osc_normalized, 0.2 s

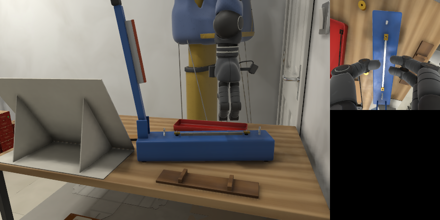R 412 -910 125, 0 -1 -100, 52 -85 0, 20, tips 0 -22 159, 15 20 160, -15 20 160. Base. Camera 693 -1597 356, -57 78 -27, 81 58 -4

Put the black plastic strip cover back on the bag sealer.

[0.058, 0.031, 0.000, -0.005, -0.001, 0.000, 0.74, 0.000, 0.000, 0.000, 0.000, 0.000, 0.000, 0.000, 0.000, 0.000, 0.000, 0.000, 0.000]
